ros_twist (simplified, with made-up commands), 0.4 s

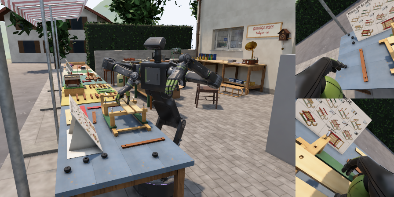R 411 -41 162, 1 -1 -100, 88 -48 1, 53, tips 16 12 125, 24 80 126, 6 80 126, -10 41 63, -22 39 57. L 383 385 311, 0 -1 -100, -100 9 0, 96, tips 15 12 123, 21 -106 124, 4 -106 125, -13 -107 122, -28 -104 102. Base. Camera 1470 1064 592, -75 -61 -25, -63 78 0

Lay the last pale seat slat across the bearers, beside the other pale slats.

right_twist: {linear: {x: 0.051, y: -0.071, z: 0.037}, angular: {x: 0.00, y: 0.00, z: 0.00}}
right_gripper: {position: 0.052}
right_thumb: {thumb_x: -0.001, thumb_y: 0.005, thumb_z: 0.000}
right_index: {index_x: 0.000, index_y: 0.000, index_z: 0.000}
right_middle: {middle_x: 0.000, middle_y: 0.000, middle_z: 0.000}
right_ring: {ring_x: 0.000, ring_y: 0.000, ring_z: 0.004}
right_little: {little_x: 0.000, little_y: 0.000, little_z: 0.000}
left_twist: {linear: {x: -0.001, y: 0.001, z: 0.000}, angular: {x: 0.00, y: 0.00, z: 0.00}}
left_gripper: {position: 0.096}
left_thumb: {thumb_x: 0.000, thumb_y: 0.000, thumb_z: 0.000}
left_index: {index_x: 0.000, index_y: 0.000, index_z: 0.000}
left_middle: {middle_x: 0.000, middle_y: 0.000, middle_z: 0.000}
left_ring: {ring_x: 0.000, ring_y: 0.000, ring_z: 0.000}
left_little: {little_x: 0.000, little_y: 0.000, little_z: 0.000}
cmd_vel: {linear: {x: 0.000, y: 0.000}, angular: {z: 0.000}}
